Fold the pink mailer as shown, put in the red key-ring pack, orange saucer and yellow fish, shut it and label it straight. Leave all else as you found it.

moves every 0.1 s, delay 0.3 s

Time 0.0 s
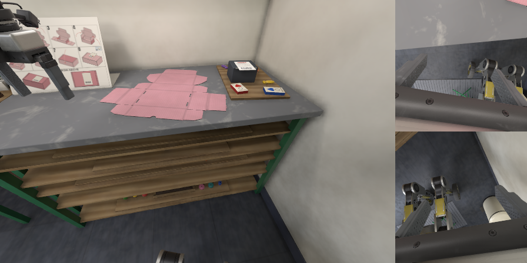C542 R591541278500600500599500486110e621494212 L410543329500600500599500486110e385497262 E508542

hold
R500498500 L500498500
R500491500e500492500 L500491500e500491500
R500483500e500483500 L500483500e500483500
R500477500e500478500 L500477500e500478500
R500475500e499477500 L500475500e501477500
R500476500e499477500 L500476500e501477500
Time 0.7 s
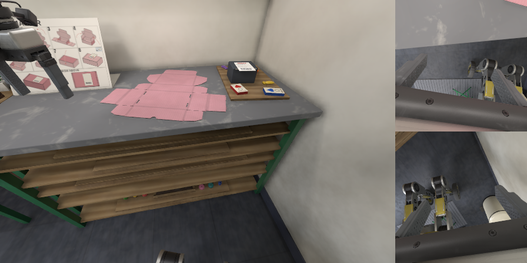C543 R591541278500600500599500486110e621495212 L410543329500600500599500486110e385498262 E508542

R500478500e500478500 L500478500e500479500
R500479500e500479500 L500479500e500479500
R500480500e500480500 L500480500e500479500
R500482500e500480500 L500482500e500480500
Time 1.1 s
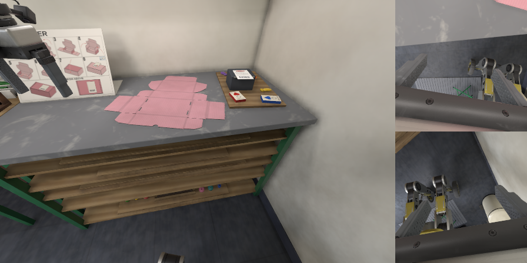C542 R591540278500600500599500486110e620494212 L410542329500600500599500486110e385497262 E508542

R500486500e501482500 L500486500e498483500
R500493500e502490500 L500493500e498490500
hold
hold
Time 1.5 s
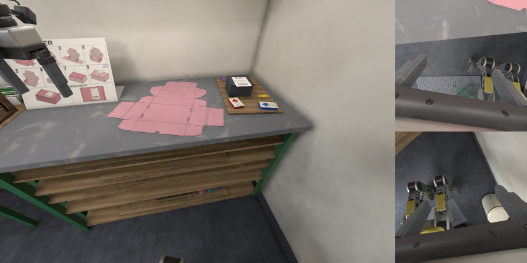C542 R591540278500600500599500486110e620494212 L410542329500600500599500486110e385497262 E508542

hold
hold
hold
B500500504
B500500512
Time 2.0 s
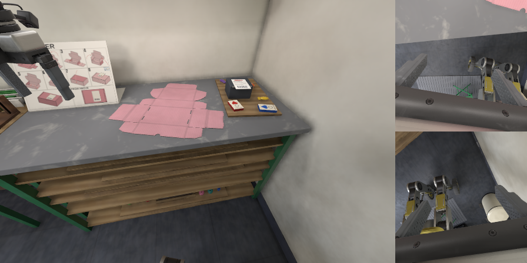C542 R591542278500600500599500486110e621494212 L410543329500600500599500486110e385497262 E508542

B500500522
L499500500 B500500532
B500500541
R499500501 L499500499 B500500549
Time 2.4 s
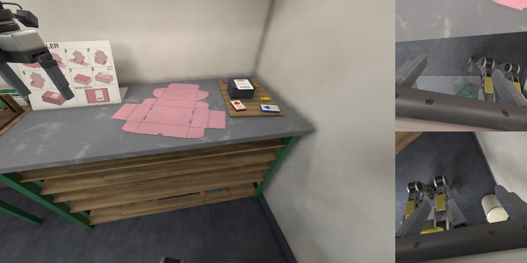C542 R591542278500600500599500486110e621494211 L410543329500600500599500486110e385497263 E508542

B500500556
B500500563
B500500569
B500500574
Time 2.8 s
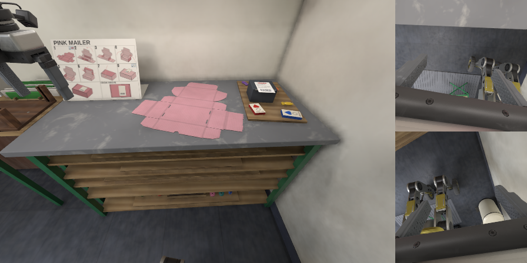C542 R590542278500600500599500486110e620494210 L410543329500600500599500486110e386497264 E508542

L499500500 B500500577
B500500580
B500500581
B500500582
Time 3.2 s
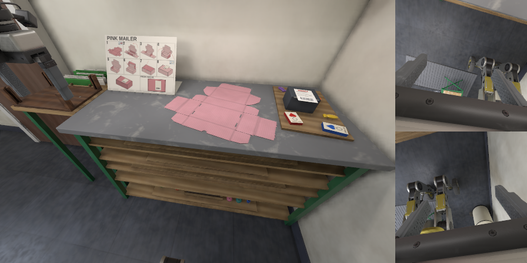C542 R590542278500600500599500486110e620494209 L410543329500600500599500486110e386497265 E508542

B500500581
B500500578
B500500575
B500500571
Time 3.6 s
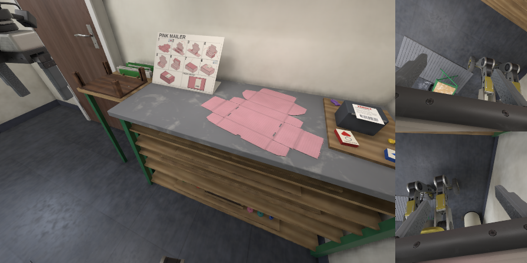C542 R590542278500600500599500486110e620494209 L410543329500600500599500486110e386497265 E508542

B500500565
B500500559
L501500500 B500500552
B500500544
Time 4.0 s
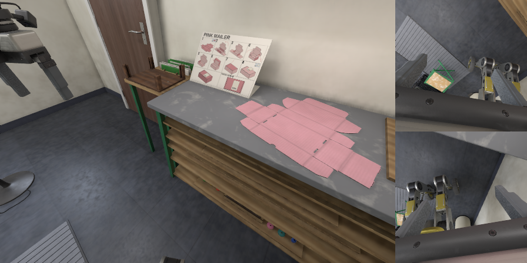C542 R590542278500600500599500486110e621494213 L410543329500600500599500486110e385497261 E508542

B500500535
B500500526
L501500501 B500500517
R501500499
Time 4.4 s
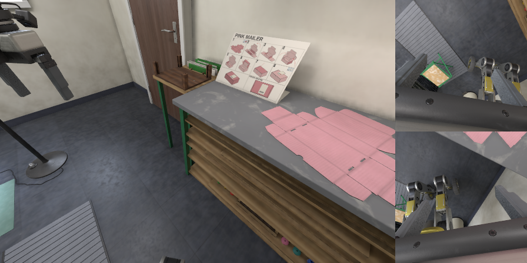C542 R590542278500600500599500486110e620494211 L410543329500600500599500486110e385497263 E508542

B506500501
B517500499
B530500500
B541500500
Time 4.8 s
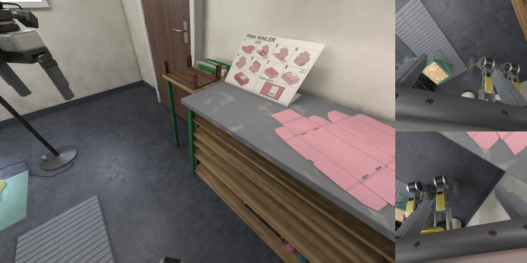C542 R591542278500600500599500486110e621494213 L410543329500600500599500486110e385497262 E508542

B551500500
B558500500
B562500500
B564500500
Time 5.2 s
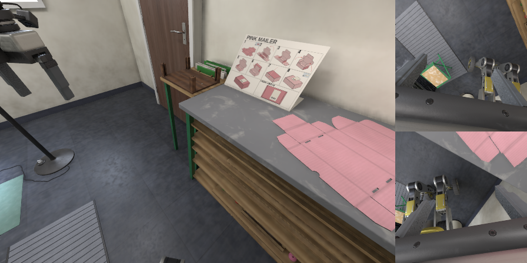C542 R591542278500600500599500486110e621494213 L410543329500600500599500486110e385497262 E508542

B563500500
B559500500
B552500499
L500499499 B543500499
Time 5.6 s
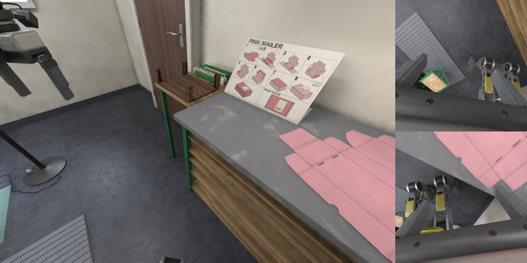C542 R591542278500600500599500486110e620494209 L410543329500600500599500486110e384497258 E508542

B533500500
B521500500
hold
B501500495
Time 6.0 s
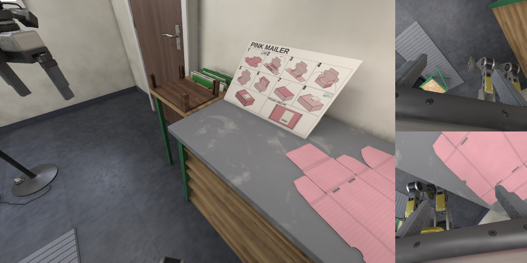C543 R591542278500600500599500486110e620494210 L410543329500600500599500486110e385497260 E508542

B499500487
B500500477
L501501501 B500500468
L501500500 B500500459
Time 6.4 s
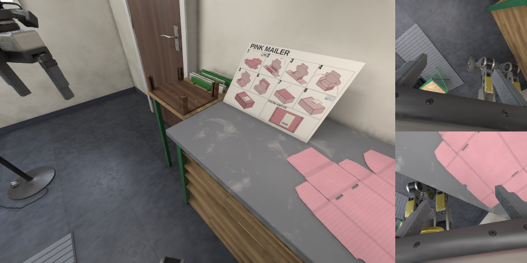C542 R591541278500600500599500486110e621494213 L410543329500600500599500486110e385497262 E508542

R501500499 B500500450
L501500501 B501500443
B501500437
R500500500 B500500431
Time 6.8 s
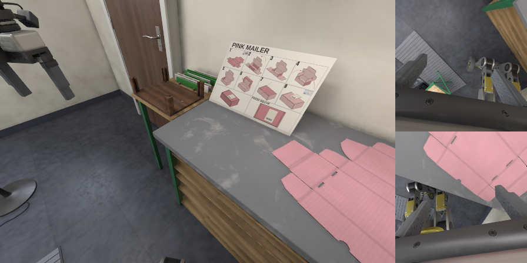C542 R591542278500600500599500486110e621494215 L410543329500600500599500486110e384497260 E508542

B500500426
B500500422
R500500500 B500500420
B500500419
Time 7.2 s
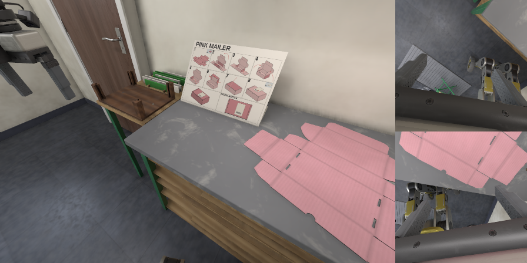C542 R591542277500600500599500486110e621494216 L410543329500600500599500486110e384497259 E508542

L501499500 B500500419
B500500419
L500500500 B500500421
B500500424
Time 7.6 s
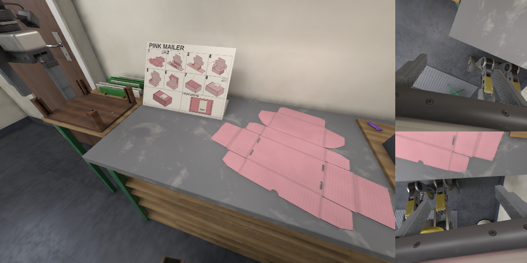C542 R591541277500600500599500486110e621495216 L410543329500600500599500486110e384497259 E508542

B500500429
B500500434
B500500441
B500500448
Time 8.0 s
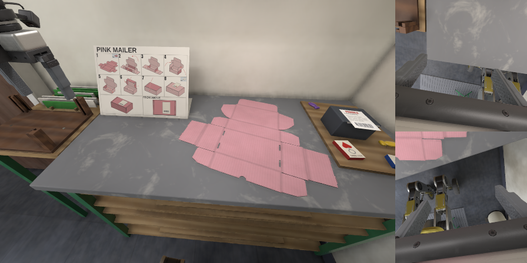C542 R591541277500600500599500486110e621495215 L411543329500600500599500486110e384497259 E508542

L499500499 B500500456
B500500464
B500500473
R499500501 B500500482
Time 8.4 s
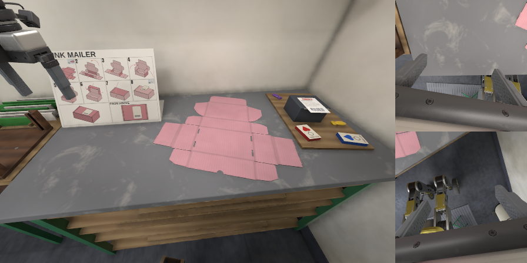C542 R591542277500600500599500486110e621495214 L411543329500600500599500486110e385497260 E508542

L499500500 B500500492
hold
hold
hold
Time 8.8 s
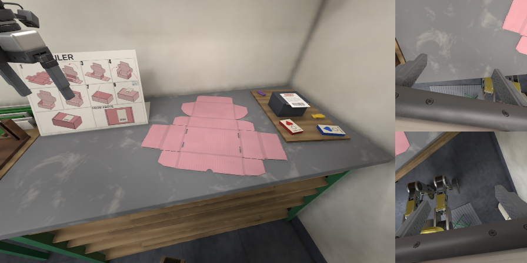C542 R591542278500600500599500486110e621494213 L410543329500600500599500486110e385497262 E508542

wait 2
L500500500500500501500
L500499501501500502500
L500498502502500504500
L500498503503500506500e505491499
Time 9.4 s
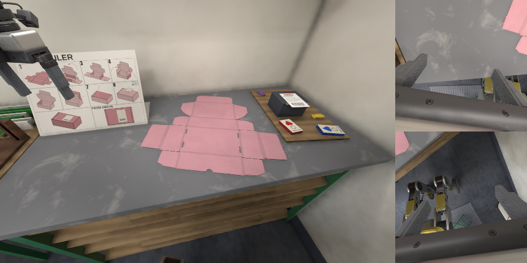C542 R591542278500600500599500486110e621494212 L410543329500600500599500486110e385497262 E508542

L500497504504500508500
L500496505505500509500e509485498
L499495506506501510500e511483497
L498493507507501512500e512481496
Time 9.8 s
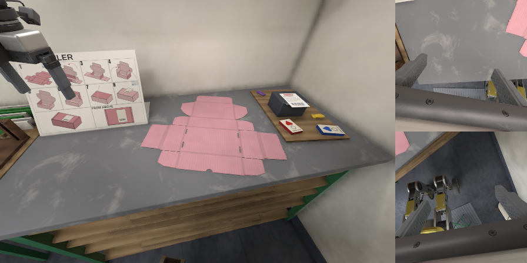C542 R591541278500600500599500486110e621494212 L410543330493600503599508486110e386495262 E508542

L497491507508502514500e513480495
L496488508511504515500e515478491
L493484510513508516500e514478485
L490481511513514514500e509484480
